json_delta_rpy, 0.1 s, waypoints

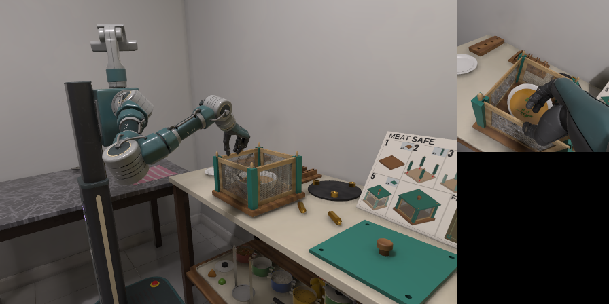R 338 -374 219, 3 32 -95, 100 7 5, 22, tips 14 27 124, 23 64 125, 6 65 125, -10 41 61, -22 40 54. Base. Camera -255 -1238 476, 54 81 -24, 82 -56 -5

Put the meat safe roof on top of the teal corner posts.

{"arm": {"position": {"x": 0.0, "y": 0.5, "z": 26.4}, "rotation": {"roll": -0.3, "pitch": 0.1, "yaw": 0.0}, "grip": 0.24, "thumb": {"thumb_x": 0.1, "thumb_y": -1.0, "thumb_z": -0.2}, "index": {"index_x": 0.0, "index_y": 1.1, "index_z": 0.0}, "middle": {"middle_x": 0.0, "middle_y": 1.2, "middle_z": 0.0}, "ring": {"ring_x": 0.0, "ring_y": 0.2, "ring_z": 2.7}, "little": {"little_x": 0.9, "little_y": -0.8, "little_z": 3.6}}, "base": {"forward": 0.1, "left": 0.0, "turn_left": 0.0}}
